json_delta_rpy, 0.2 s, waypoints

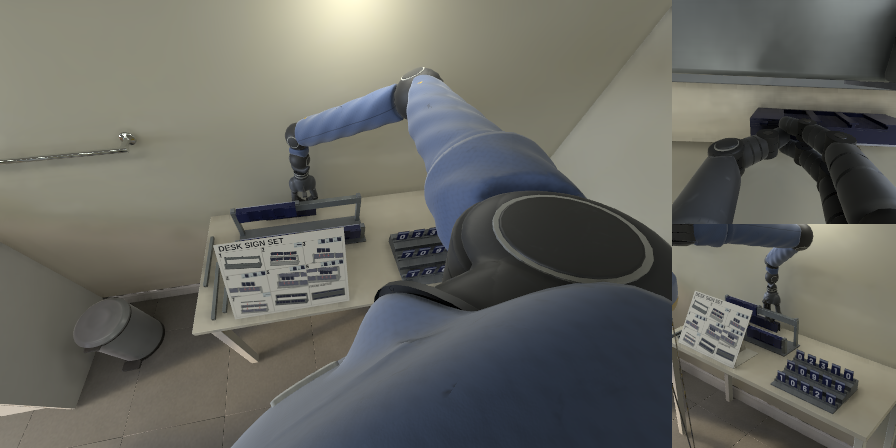R 816 -475 73, 6 -2 -100, 54 84 2, 0, tips 0 -4 173, 15 3 175, -15 3 176. Base. Head -41 52. Camera 113 -57 956, 46 -40 -79, -65 -76 0

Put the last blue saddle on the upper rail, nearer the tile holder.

{"arm": {"position": {"x": -18.6, "y": -36.8, "z": 0.0}, "rotation": {"roll": -0.2, "pitch": 0.1, "yaw": 0.1}, "thumb": {"thumb_x": 0.0, "thumb_y": 25.6, "thumb_z": -16.1}, "index": {"index_x": 0.0, "index_y": -22.1, "index_z": -11.3}, "middle": {"middle_x": 0.0, "middle_y": -21.1, "middle_z": -12.2}}, "base": {"forward": 0.0, "left": 0.1, "turn_left": 0.0}, "head": {"pan": 0.2, "tilt": 0.0}}
